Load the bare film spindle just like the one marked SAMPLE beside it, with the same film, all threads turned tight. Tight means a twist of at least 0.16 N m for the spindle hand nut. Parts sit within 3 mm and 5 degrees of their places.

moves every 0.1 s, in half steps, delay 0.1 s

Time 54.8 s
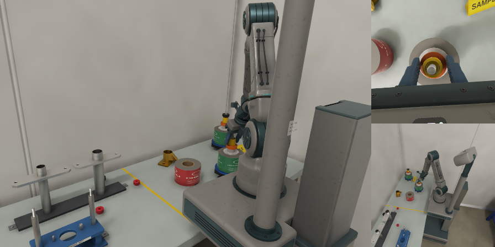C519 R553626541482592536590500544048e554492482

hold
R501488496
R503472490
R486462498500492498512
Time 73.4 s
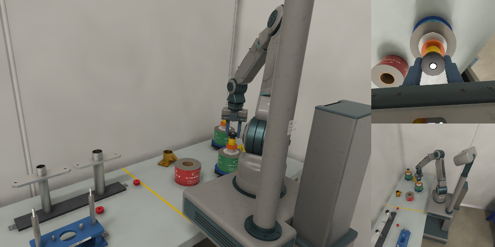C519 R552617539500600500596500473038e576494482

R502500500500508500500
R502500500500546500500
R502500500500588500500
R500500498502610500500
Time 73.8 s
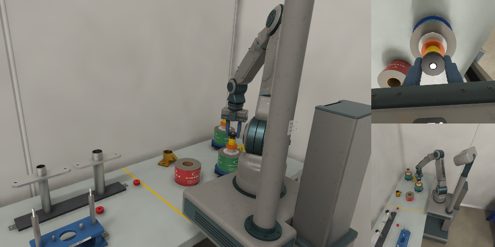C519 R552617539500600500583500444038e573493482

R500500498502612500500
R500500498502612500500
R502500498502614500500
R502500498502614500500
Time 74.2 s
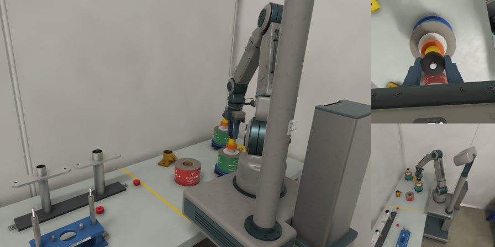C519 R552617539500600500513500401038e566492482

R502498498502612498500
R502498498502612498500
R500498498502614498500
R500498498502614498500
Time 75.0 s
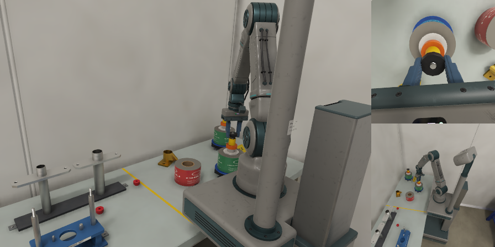C519 R553617539499600500400499497038e554492481

R499498496500612498500
R499498496500612498500
R497498496500612498500
R497498496500612498500
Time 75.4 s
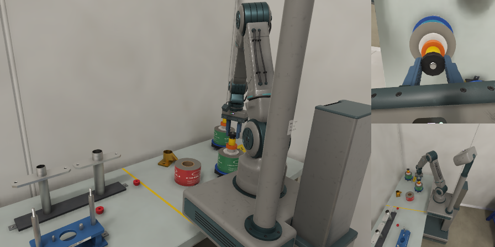C519 R553617539499600500431499572038e547492481

R497498496500612498500
R498498498498612498500
R498498498498612500500
R496498499498612500500
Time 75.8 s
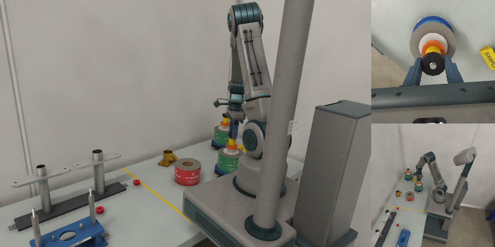C519 R553617539500600500508500600038e540493481

R496498499498612500500
R496498499498612500500
R496498499498612500500
R496498499500612500500
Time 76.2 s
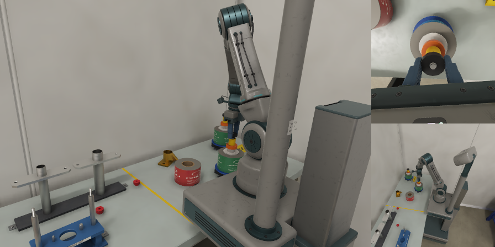C519 R553617539500600500579500561038e532495481

R496498499500612500500
R496498499498612502500
R496498499500606502500
R496496499500566500500
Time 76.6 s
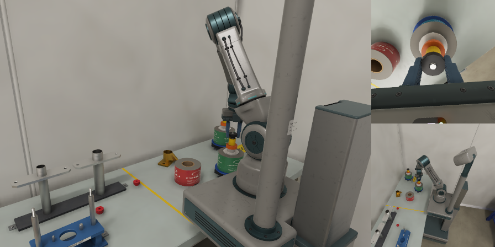C519 R553617539500600500599500484038e523499481

R496496499500524502500
hold
hold
R496496499500498502514
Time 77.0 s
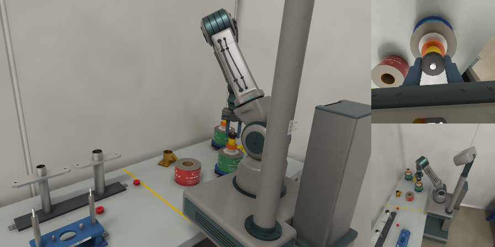C519 R553617539500600500596500473038e521500481

hold
hold
hold
R500502502500492500500
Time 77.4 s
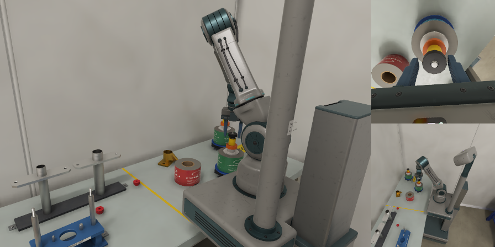C519 R552617539500600501596500474052e522499481

R500502500500454500500
R500500500500412500500
R502500500500392500500
R502500500500388500500
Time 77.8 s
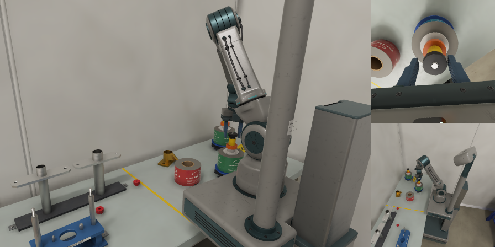C519 R553617539500600500596500527052e528497481

R500500500500388500500
R500498500500388500500e546486498
R500498500500388500500
R502500500500388500500
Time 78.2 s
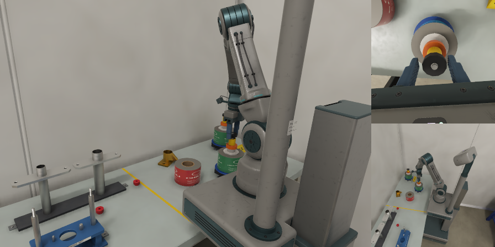C519 R552617539500600500544500590052e537494480

R500500500500388500500
R500500500500388500500
R500500500500388500500
R502500500500388500500
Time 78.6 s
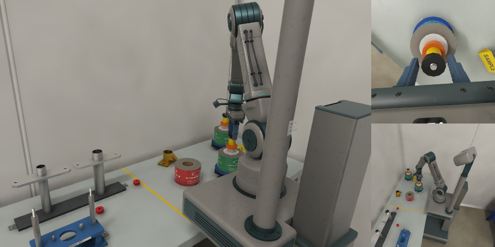C519 R552617539500600500463500593052e544492481

R502500500498388500500
R500500500498388500500
R500500500500388500500
R500500500500388500500
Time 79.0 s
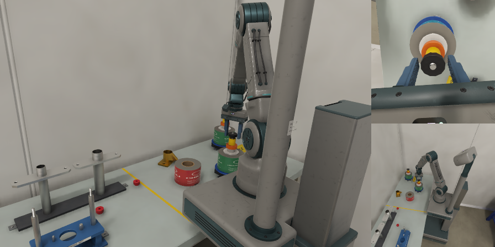C519 R552617539500600500406500534052e550492481

R502500498500388500500
R500500500500388500500
R500500500498390500500
R500500500498390500500
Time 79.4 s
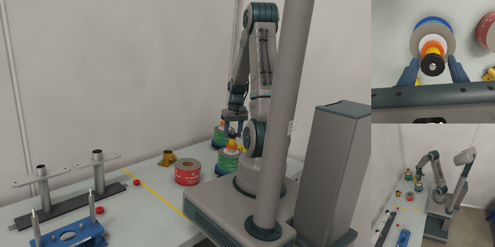C519 R552617539500600500412500453052e556492481

R502500500500388500500
R502500500500388500500
R500500500500388500500
R500500500498388500500e537504503
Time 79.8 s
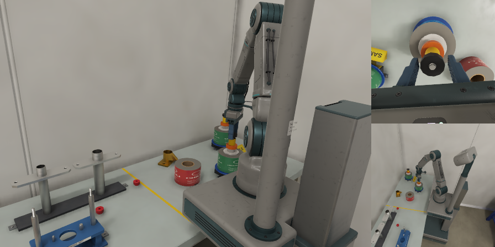C519 R553617539500600500475500403052e562492481

R500500500498388500500
R502500500500388500500
R500500500500388500500
R500500500498388500500
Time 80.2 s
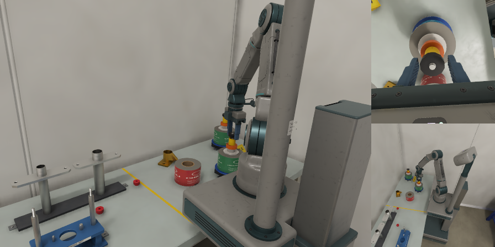C519 R553617539500600500556500417052e570493482

R500500502498388500500
R500502500500396500500
R500500500500436500500
R500500500500476500500
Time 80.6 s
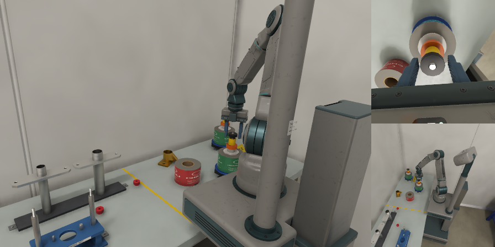C519 R553617539500600500596500472052e576494482

hold
hold
R500500498500502502471
hold
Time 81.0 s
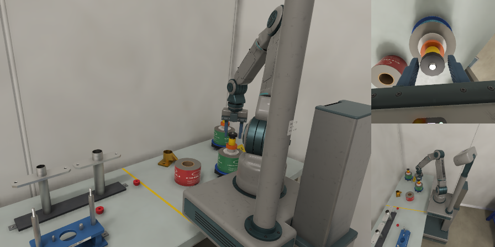C519 R553617539500600500596500474040e576494482

hold
hold
R502500500500508500500
R502500500500544500500
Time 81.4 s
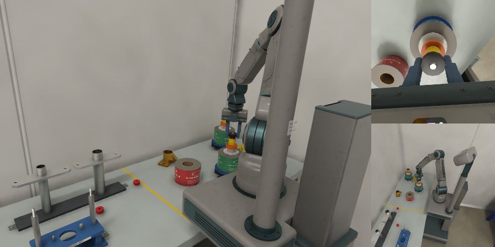C519 R552617539500600500596501472038e576494482

R502500500500584500500
R502500500500604500500
R502498500500606500500
R502498500500606500500
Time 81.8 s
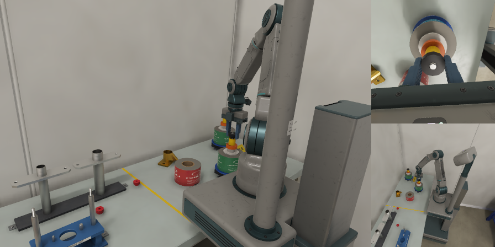C519 R552617539500600500556500417038e570493482

R502498500502608498500
R502498498502608498500
R502498498502608500500
R502498498502608500500
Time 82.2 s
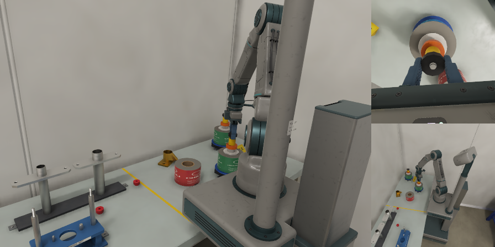C519 R552617539500600500480500402038e563492482

R502498498502606498500
R502498498502606498500
R502498498502606498500
R502498498502606498500
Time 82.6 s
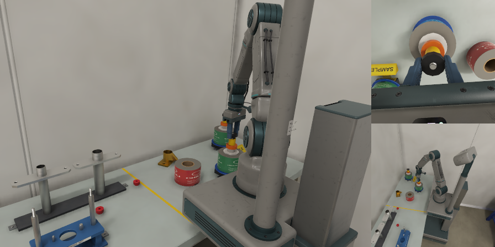C519 R552618539499600500416499445038e557492482

R499498496502608498500
R499498496500608498500
R499498496500606498500
R499498496500606498500
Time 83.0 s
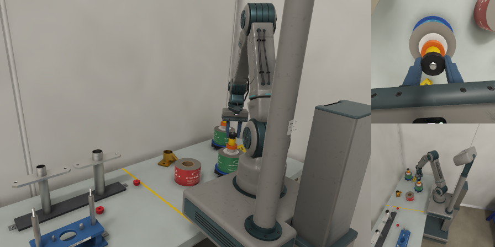C519 R553618539499600500402499521038e552492481

R499498496500606498500
R497498496500606498500
R497498496500606498500
R497496496500608498500
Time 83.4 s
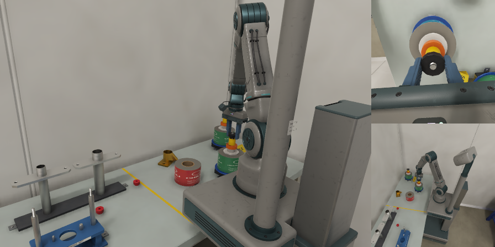C519 R553618539499600500446499584038e545492481

R497496496500608498500
R495496497500606500500
R496496499498606500500
R496496499498606500500
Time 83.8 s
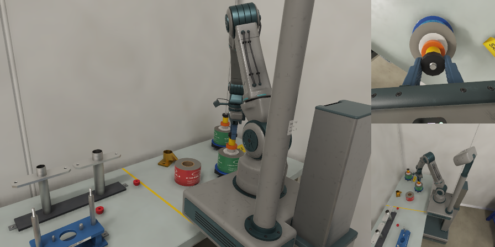C519 R553618539500600500523500597038e538494481

R496496499500606500500
R496496499500606500500
R496496499498606500500
R494496499500606500500
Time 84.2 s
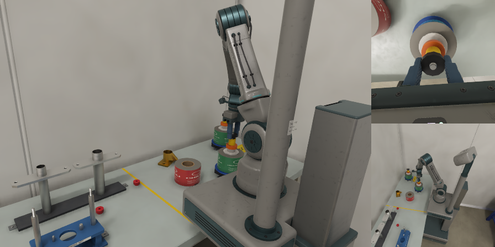C519 R553618539500600500585500553038e531496481

R494496499500606500500e466512501
R494496501500606502500
R496496501500600502500e454520502
R496496501500564500500
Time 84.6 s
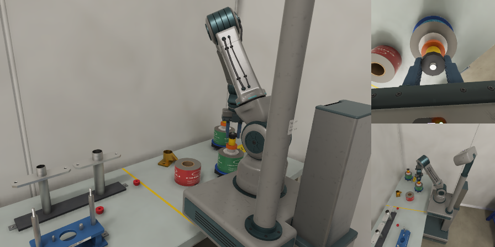C519 R553618539500600500598500478038e522500481

hold
hold
hold
R496496501500500502514
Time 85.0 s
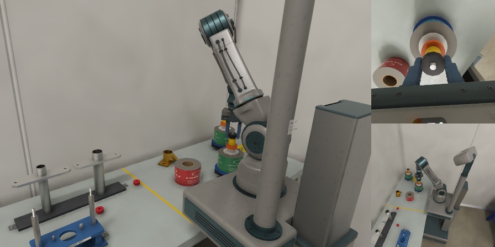C519 R553618539501600500595500468038e520501482

hold
hold
hold
R500500500500474500500
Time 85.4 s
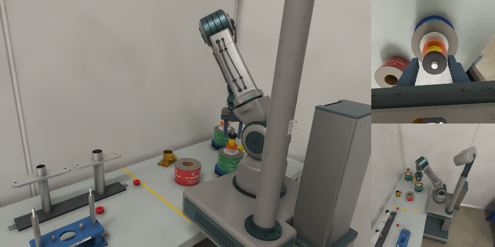C519 R552618539500600500595500468052e520500481

R500500498500430500500
R502500500500398500500
R502500500500388500500
R500500500500388500500
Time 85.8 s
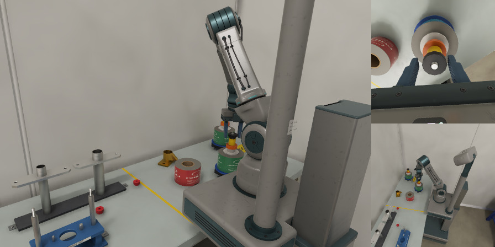C519 R553618539500600500595500532052e528497481

R500500498500388500500
R500498500500388500500
R500500500500388500500
R500500502500388500500
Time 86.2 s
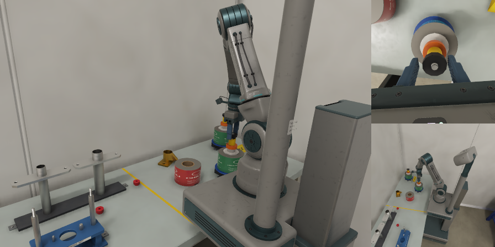C519 R552618539500600500539500592052e536494481

R502500500500388500500
R502498500500388500500
R500500500500388500500
R500500500498388500500
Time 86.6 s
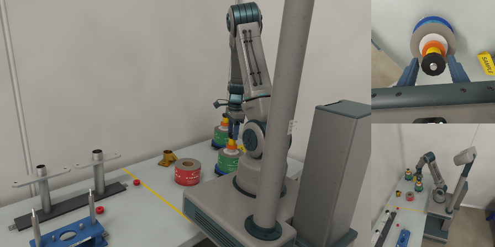C519 R553618539500600500458500591052e543493481

R500500500498390500500
R502500500500390500500
R502500498500388500500
R500500500498388500500
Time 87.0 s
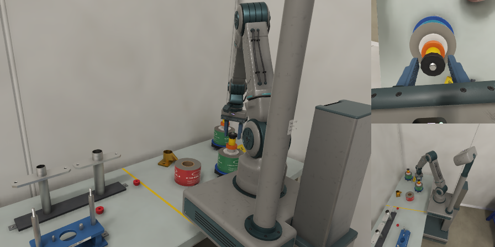C519 R553618539500600500404500530052e550492481

R500500500498388500500
R500500500500388500500
R500500500500388500500
R500500500498388500500
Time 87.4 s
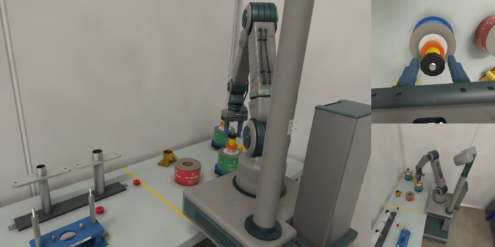C519 R552618539500600500414500449052e556491481

R500500500498388500500
R502500500500388500500
R502500500500388500500
R500500500498388500500
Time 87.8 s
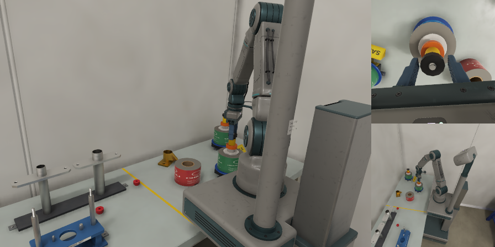C519 R553618539500600500481500402052e562492482

R500500500498388500500
R500502500498388500500e538506501
R500500500500390500500
R502500500500390502500
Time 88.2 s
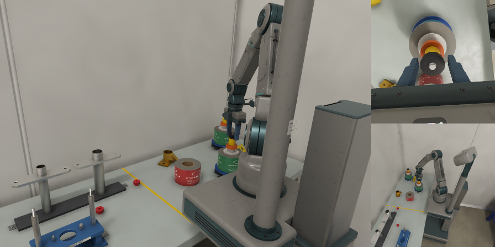C519 R552618539500600500560500420052e569493482

R500500500498388500500
R500500500498412500500
R500500500500458500500
R500500500500490500500
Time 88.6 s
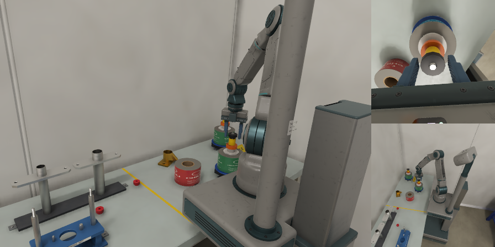C519 R553618539500600500595500468052e575494482

hold
hold
R500500500500500500471
hold
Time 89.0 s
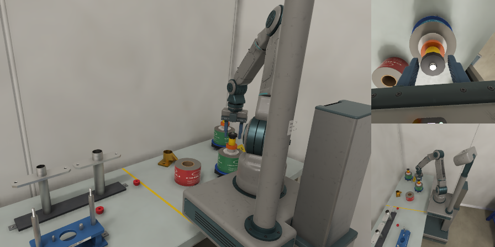C519 R552617539500600500595500469050e575494483

hold
hold
R502500500500508500500
R502500498500546500500
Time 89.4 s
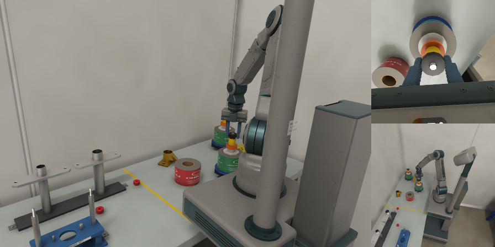C519 R552617539500600500594500467038e575494483

R502500498502584500500
R500500498502602500500
R500500498502606500500
R500500498502608500500
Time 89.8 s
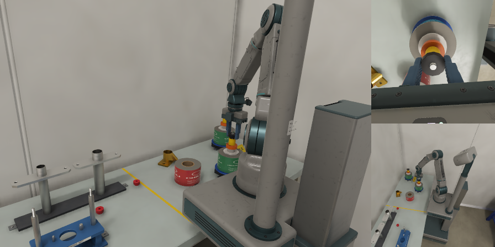C519 R552618539500600500552500415038e569493482

R500500498502608500500
R502500498502608500500
R502500498502608498500
R500500498502608498500
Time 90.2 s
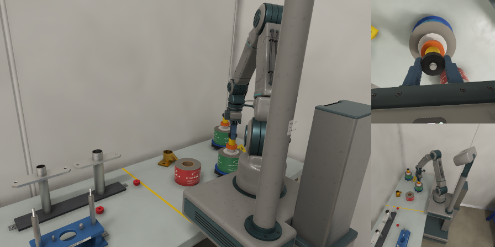C519 R552618539500600499476499403038e563492482

R500500498502608498500
R500500498502608498500
R500500498502608498500
R500498498502606498500
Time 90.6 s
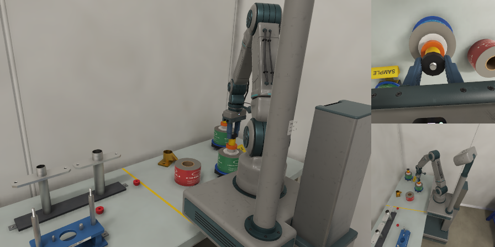C519 R553618539499600499414499450038e557492482

R500498498502606498500
R500498498502608498500
R500498498500608498500
R500498498500606498500
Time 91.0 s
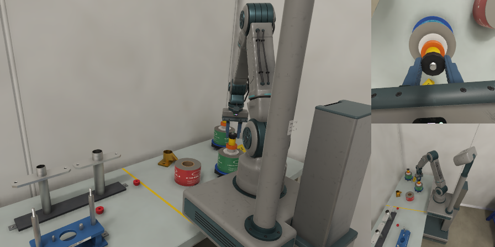C519 R553618539499600500404499526038e551492482

R498498498500606498500
R498498498500606498500
R498498498500606498500
R498498498498608498500
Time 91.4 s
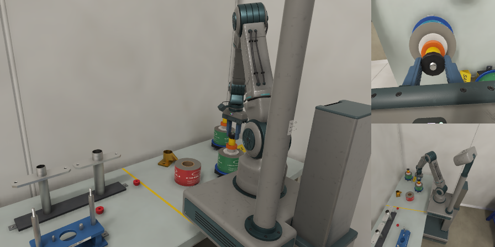C519 R553618539499600500451499587038e545493481

R498498498498608498500
R496498499498606498500
R496498499498606500500
R496498499498606500500
